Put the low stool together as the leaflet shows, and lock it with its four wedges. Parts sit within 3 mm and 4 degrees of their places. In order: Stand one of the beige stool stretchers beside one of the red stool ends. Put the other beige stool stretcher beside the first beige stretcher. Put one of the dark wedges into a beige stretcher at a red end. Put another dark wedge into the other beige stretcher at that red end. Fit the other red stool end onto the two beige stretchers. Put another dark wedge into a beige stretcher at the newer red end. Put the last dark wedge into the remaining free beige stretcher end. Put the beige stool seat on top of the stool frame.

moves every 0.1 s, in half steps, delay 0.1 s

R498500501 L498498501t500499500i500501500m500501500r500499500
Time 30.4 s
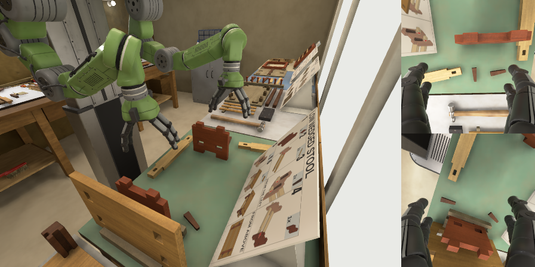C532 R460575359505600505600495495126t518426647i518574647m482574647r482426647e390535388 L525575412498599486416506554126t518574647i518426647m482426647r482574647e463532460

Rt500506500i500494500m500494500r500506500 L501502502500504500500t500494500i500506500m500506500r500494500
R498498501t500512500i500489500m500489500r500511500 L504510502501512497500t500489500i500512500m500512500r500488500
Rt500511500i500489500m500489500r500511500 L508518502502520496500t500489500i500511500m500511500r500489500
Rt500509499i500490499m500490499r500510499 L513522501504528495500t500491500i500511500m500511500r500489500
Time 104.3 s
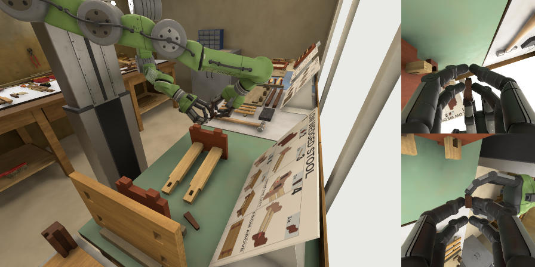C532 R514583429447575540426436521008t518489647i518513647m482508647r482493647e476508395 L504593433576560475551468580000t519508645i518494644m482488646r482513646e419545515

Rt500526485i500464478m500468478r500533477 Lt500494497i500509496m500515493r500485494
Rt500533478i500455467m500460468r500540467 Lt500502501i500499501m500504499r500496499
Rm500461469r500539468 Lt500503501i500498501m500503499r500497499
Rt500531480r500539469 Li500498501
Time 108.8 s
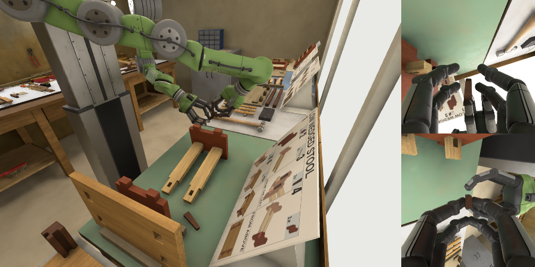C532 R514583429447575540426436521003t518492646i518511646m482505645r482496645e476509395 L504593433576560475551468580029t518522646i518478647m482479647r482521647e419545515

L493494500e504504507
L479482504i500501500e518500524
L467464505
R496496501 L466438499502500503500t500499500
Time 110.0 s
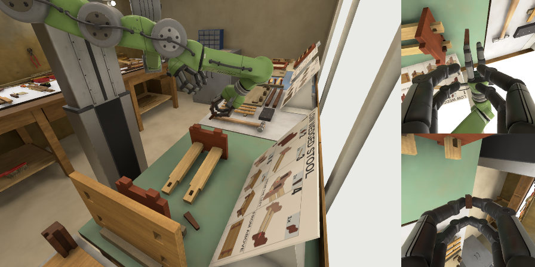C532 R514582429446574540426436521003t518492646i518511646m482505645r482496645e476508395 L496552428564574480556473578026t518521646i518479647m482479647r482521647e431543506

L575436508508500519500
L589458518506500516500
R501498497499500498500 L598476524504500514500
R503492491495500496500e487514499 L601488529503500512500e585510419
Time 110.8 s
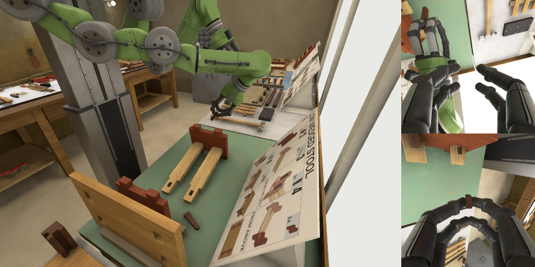C532 R515581426453581534422444527003t518492646i518511646m482505645r482496645e470512395 L533540437545588486561481577026t518521646i518479647m482479647r482521647e450536469

R462500482476504478500 L580498523504500509500
R463502481476504478500 L571500520504500507500
R468504481476504478500 L550500514504500502500
R468504481474504479500 L526500507503500501500
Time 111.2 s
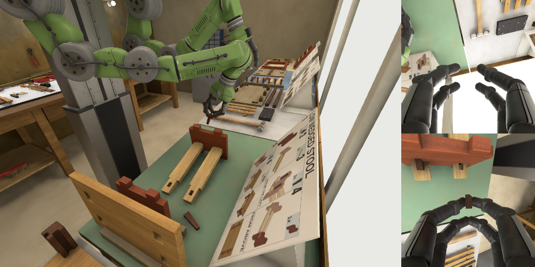C532 R508582422469593520415463538003t518492646i518511646m482505645r482496645e453525395 L549540442538592489562484577026t518521646i518479647m482479647r482521647e466530466

R467504479473504477500
R465508480473504477500 L496498498
R466516482475504481500e441522501 Le500504500
R476524485483502485500
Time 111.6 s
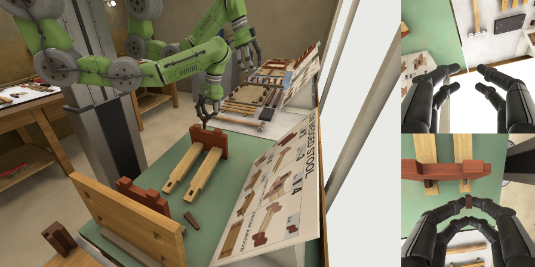C532 R501584416488599500412489547003t518492646i518511646m482505645r482496645e435533396 L551539442538592489562483576026t518521646i518479647m482479647r482521647e469529465

R488532489490500492500
R494526494
R497510499497500499500
R498500501499500498500
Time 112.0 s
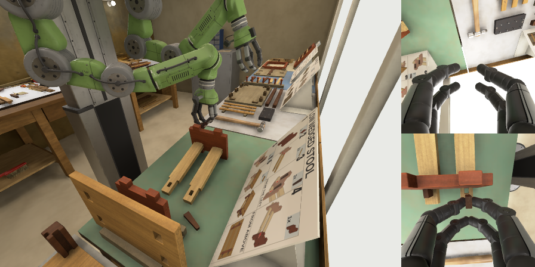C532 R500589415491600496412494547003t518492646i518511646m482505645r482496645e432536396 L552540442538592489562483576026t518521646i518479647m482479647r482521647e469529465

hold
hold
hold
L496498498
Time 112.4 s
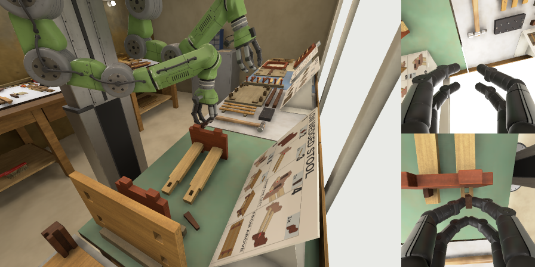C532 R500589415492600496412495547003t518492646i518511646m482505645r482496645e431536396 L552540442538592489562483576026t518521646i518479647m482479647r482521647e469529465

hold
L496498498
hold
hold
R491504489
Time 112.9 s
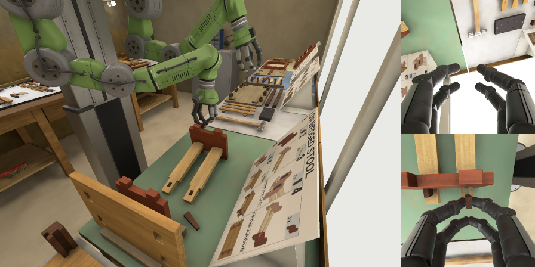C532 R500589415492600496412495547003t518492646i518511646m482505645r482496645e431536396 L551540442538592489562483576026t518521646i518479647m482479647r482521647e469529465

R487508480
R489508483
R493504490
R497506495
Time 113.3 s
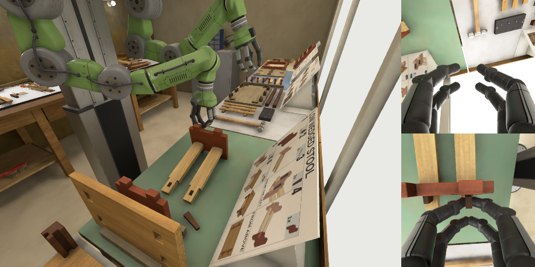C532 R498591412492600496412495547003t518492646i518511646m482505645r482496645e429537394 L551539442538592489562483576026t518521646i518479647m482479647r482521647e469529465

R497508499
R499512503i499456466
R499514503
R498508501499500498500
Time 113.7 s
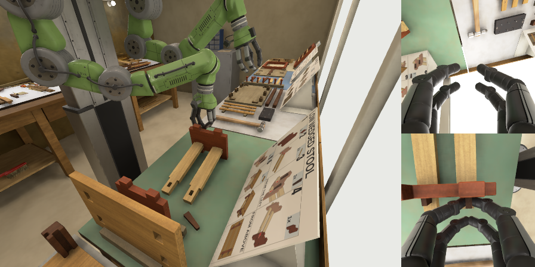C532 R498593412492600496412495547003t518492646i518511646m482505645r482496645e429538394 L551540442538592489562483576026t518521646i518479647m482479647r482521647e469529465

hold
hold
R498516501
R499530503
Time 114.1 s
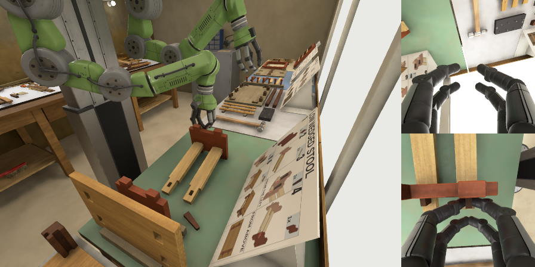C532 R499594412492600495412496547003t518492646i518511646m482505645r482496645e429539395 L551539442538592489562483576026t518521646i518479647m482479647r482521647e469529465

R499530503
R499524503
R499522503
R499518503
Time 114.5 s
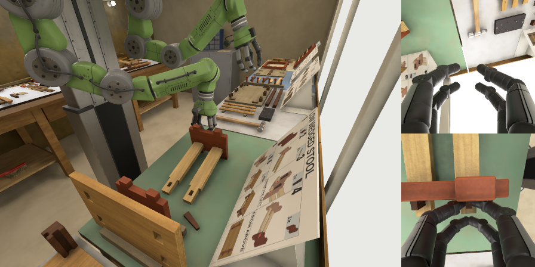C532 R499600413492600495412495547003t518492646i518511646m482505645r482496645e430541395 L551540442538592489562483576026t518521646i518479647m482479647r482521647e469529465

R499514503
R498518501t501530481i499456467
R497518499
Rt500531480i500457469
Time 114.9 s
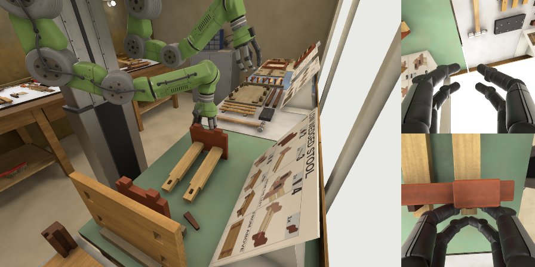C532 R500602414493600495412496548003t519492646i518511646m482505645r482496645e430542395 L551539442538592489562483576026t518521646i518479647m482479647r482521647e469529465

R495508496
R494502494
R494496494
R495492496
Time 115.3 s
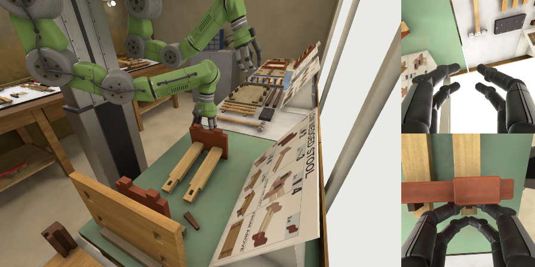C532 R499601413492600495412496547003t518492646i518511646m482505645r482496645e430542395 L551540442538592489562483576026t518521646i518479647m482479647r482521647e469529465

R496492498
L496498501
hold
hold
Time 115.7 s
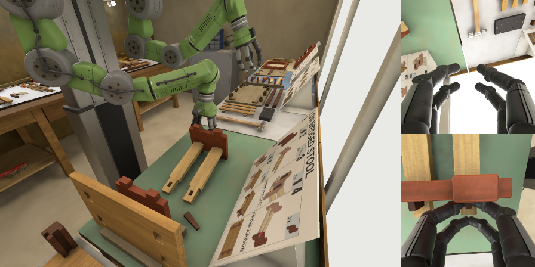C532 R499601413492600495412496547003t518492646i518511646m482505645r482496645e429542395 L551540442538592489562483576026t518521646i518479647m482479647r482521647e469529465

hold
Re503506501
Re506516501 Le503500498
hold
Rt500527483i500461474m500466475r500534475 Lt500502500i500498500m500498500r500502500
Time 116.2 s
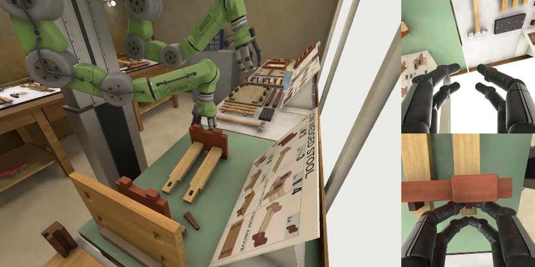C532 R499601413492600495412496547003t518492646i518511646m482505645r482496645e429544395 L551540442538592489562483576026t518521646i518479647m482479647r482521647e469529465

R497498499t500512494i500482492m500484492r500516492 Lt500503500i500497500r500503500
R496502501t500499500i500500501m500500501r500500501 Lm500498500
Rt500499500i500501500m500501500r500499500
R497500499t500499499i500501499m500501499r500499499
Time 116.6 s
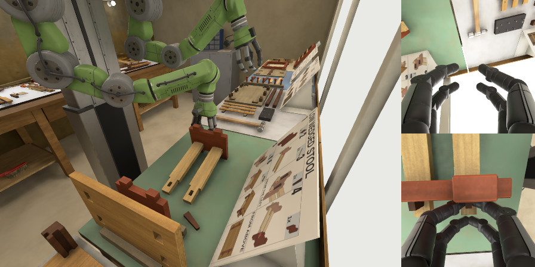C532 R499601413492600495412496547007t518489647i518512647m482507646r482494646e429544395 L551540442538592489562483576031t518524646i518476647m482477647r482524647e469529465

Rt500499499i500501499m500501499r500499499
Rt500497500i500504500m500504500r500496500
Rt500490501i500511500m500511501r500488501
Rt500492501i500508500m500511501r500488501
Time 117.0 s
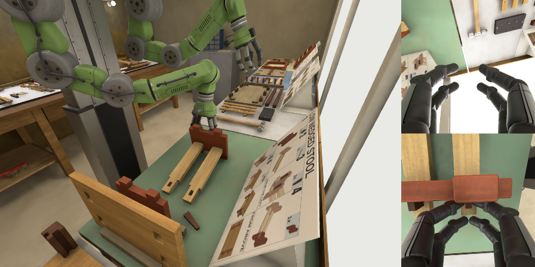C532 R499601413492600495412496547017t518484647i518517647m482512646r482489646e430544395 L551540442538592489562483576032t518524646i518476647m482476647r482524647e469529465

R498482501t500495500i500504500r500490501 L507490488
R500460500m500504500 L520482472497500499500
R497438499504506495500m500502500 L537470454
R493422497508514487500 L548462442494500499500
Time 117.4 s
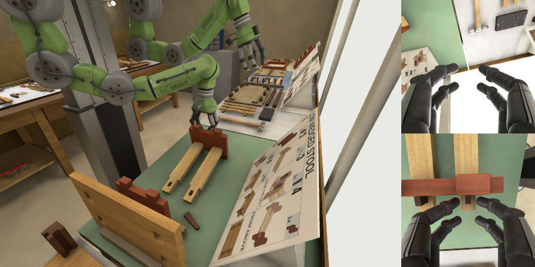C532 R499594414494600496413497549026t518480647i518521647m482520646r482480647e429542395 L556536437538592488562484577032t518524646i518476647m482476647r482524647e474526462

R488414493509520482500 L557454433493498497500
R484416494510524479500 L559452430492498496500
R481418493511526476500 L557450426
R481422493512526478500 L554454426492500496500
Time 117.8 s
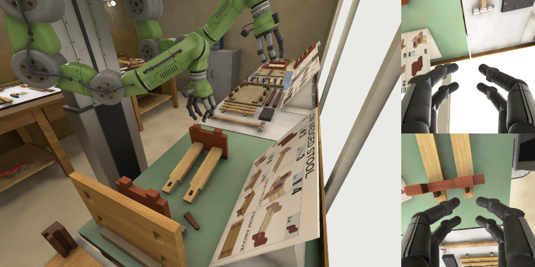C532 R497576413510599504422506563026t518480647i518521647m482520646r482479647e421541392 L569527422539591485561487578032t518524646i518476647m482476647r482524647e488518454

R481426489512526478500 L539464418491500497500
R477432484510528479500 L522482411491498497500
R471440474509530482500 L485508419492498498500
R463450462509530484500 L448534436492500503500
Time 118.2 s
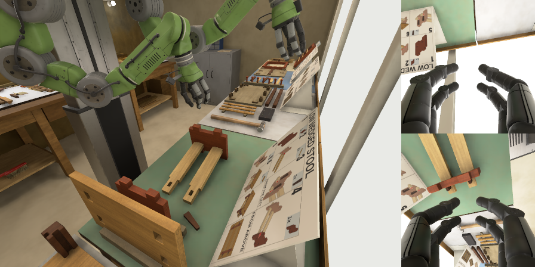C532 R493561409527596508438511578026t518480647i518521647m482520646r482479647e412542389 L574524404539590481560491579032t518524646i518476647m482476647r482524647e495514445

R453462452507532488500 L422552456493500504500
R448476443504534492500 L416558472495498503500
R444492434504536495500 L417560481498498504500
R440506425502536499500 L418562482498500504500
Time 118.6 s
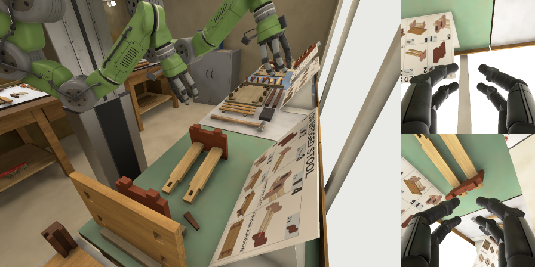C532 R485555399536593505457512589026t518480647i518521647m482520646r482479647e403543387 L559534397537590478560495580032t518524646i518476647m482476647r482524647e486523445

R440518420500536500500 L418562482497500507500
R440524417501534502500 L417562481497500507500
R443526415499534503500 L417562481497498507500
R445528414499534503500 L417564483
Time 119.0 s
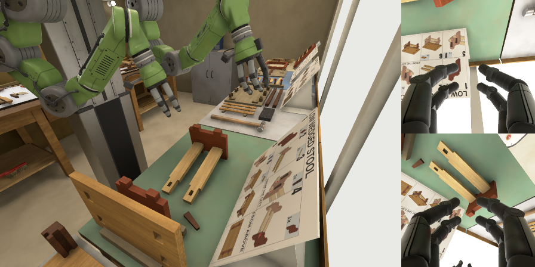C532 R471559379536593497484510598026t518480647i518521647m482520646r482479647e387547386 L540549392534591476559499581032t518524646i518476647m482476647r482524647e471536448

R448530412500534500500 L415562487499498506500
R453532411499536498500 L415560492501498504500
R456534409499536498500 L416558496503498501500
R458534408499536498500 L413560503504496499500
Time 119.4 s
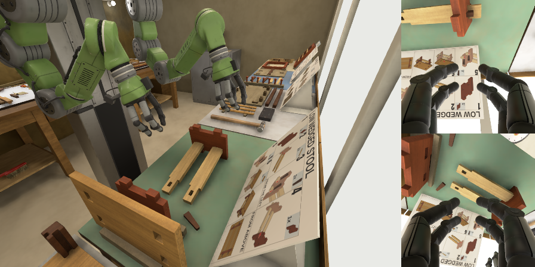C532 R462565363536593490506509599026t518479647i518521647m482520646r482479647e381550390 L524561390533592477558500582032t518524646i518476647m482476647r482524647e462543452

R462534407498536497500 L412556513508492497500
R498500501500500500500 L498498501500500500500
hold
hold
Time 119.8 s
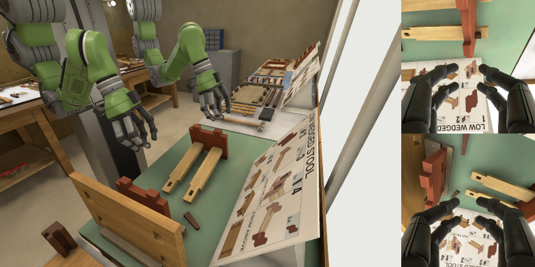C532 R458567355536592487516508598026t518479647i518521647m482520646r482479647e381553395 L516565391535591478556498583032t518524646i518476647m482476647r482524647e453548458

hold
hold
R497498502
hold
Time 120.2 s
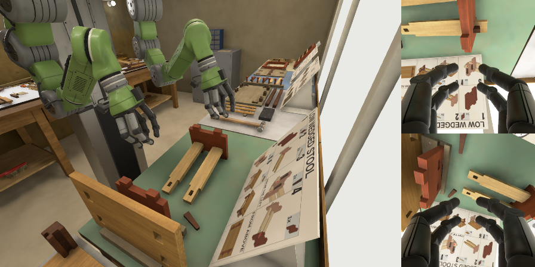C532 R459568355535593487515508599026t518479647i518521647m482520646r482479647e380552394 L517566390533592479557499582032t518524646i518476647m482476647r482524647e455547456

hold
hold
hold
hold
hold
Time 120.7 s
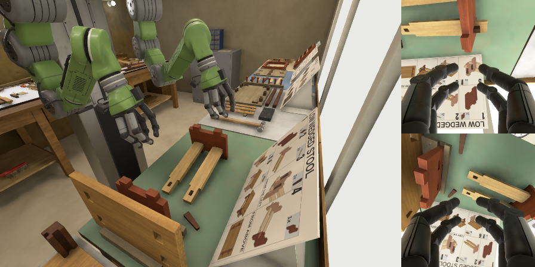C532 R459568355536593487515508599026t518479647i518521647m482520646r482479647e380552394 L517565390534592478557499582032t518524646i518476647m482476647r482524647e455547456

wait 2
Re503506498
hold
R498502497500502500500 L495502503
R492508481499508498500 L479510509503498498500
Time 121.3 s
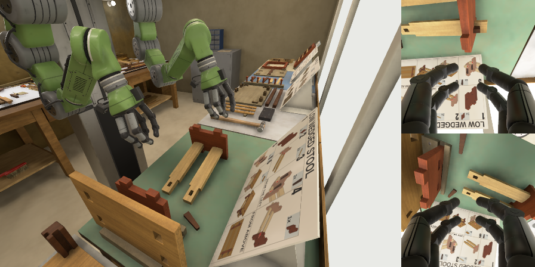C532 R459568355535593487516508598026t518479647i518521647m482520646r482479647e381553394 L517566391534592478557499582032t518524646i518476647m482476647r482524647e455548456

R485514459501516497500 L461522517507494496500
R497498502500500500500 L497498502500500500500
hold
hold
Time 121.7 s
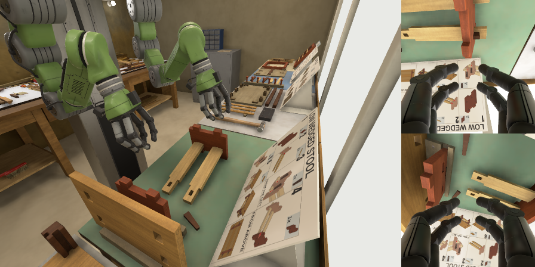C532 R458568353536592486518508598026t518479647i518521647m482520646r482479647e381554395 L515566391535592480556497583032t518524646i518476647m482476647r482524647e453549458

hold
hold
hold
R498500501 L498498501 B497495500
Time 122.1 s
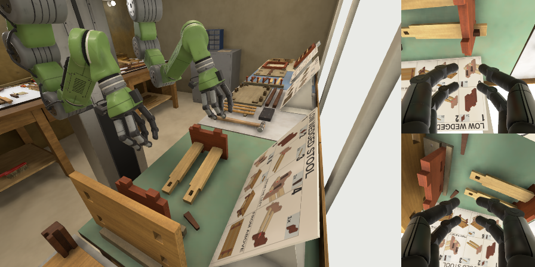C532 R458568353535592486518508598026t518479647i518521647m482520646r482479647e381553394 L515566391534592480556497583032t518524646i518476647m482476647r482524647e454548457

B490484500
B481472499
B476464499
B476463499
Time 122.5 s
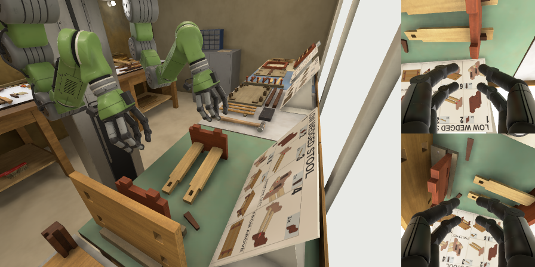C532 R451569349535593485518509598026t518479647i518521647m482520646r482479647e374553391 L508567387533592479557498582032t518524646i518476647m482476647r482524647e448548454

B481471499
B490485500
B493502500
B486517500
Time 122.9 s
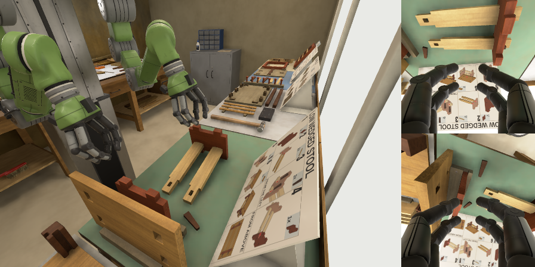C532 R437569342536592486518507598026t518479647i518521647m482520646r482479647e361553384 L494566380535592480557496582032t518524646i518476647m482476647r482524647e435548448

B475528500
B468534499
B467533499
B472527499
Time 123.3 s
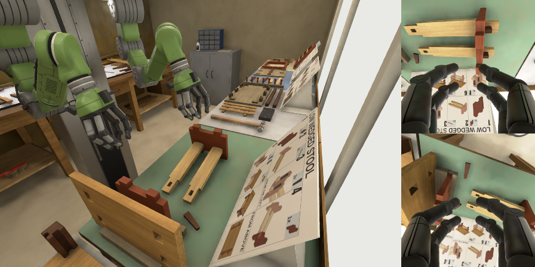C532 R436569359535593486518508598026t518479647i518521647m482520646r482479647e358553397 L493567397534592479557498582032t518524646i518476647m482476647r482524647e432548460

B483515500
hold
hold
hold
